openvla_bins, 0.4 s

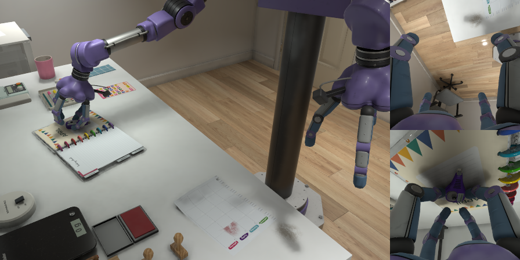R -478 -37 1316, -39 83 39, -42 22 -88, 49, tips 0 -41 178, 39 3 178, 0 28 174, -28 0 174. L 347 33 714, 17 85 49, -87 -10 47, 195, tips 0 110 179, 110 0 179, 0 -110 179, -110 0 179. Camera 726, -1 -84 -55

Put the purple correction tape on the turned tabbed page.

128 121 123 128 128 128 74 128 118 130 139 133 130 128 132 128 124 128 128 128 128 128 128 128 128 255 128 128 128 128 128 128 128 128 128 128 128 128
